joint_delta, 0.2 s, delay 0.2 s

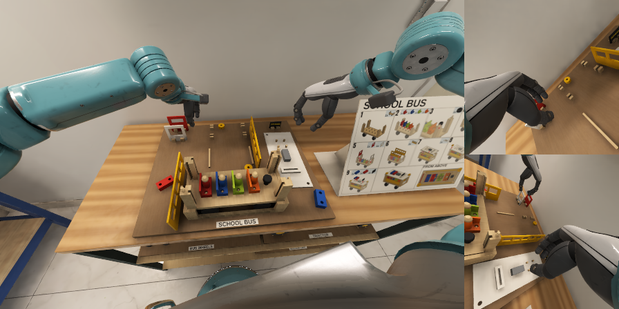R joints 136 87 -111 130 90 -66 19, 418 -314 214, 1 -1 -100, 90 44 0, 23, tips 15 28 125, 24 66 125, 6 66 125. L joints 100 14 -87 86 57 -71 60, 590 -17 169, 6 0 -100, -95 30 -6, 29, tips 15 -24 124, 24 -68 126, 7 -69 125. Torso joints 283. Base. Head -16 50. Camera 152 -22 483, 62 -18 -77, -28 -96 0

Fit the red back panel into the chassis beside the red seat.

R500500500500500500500501t500500500i500500500m500501500 L475473521279529582352501t500500500i500500500 B500500500 E501500
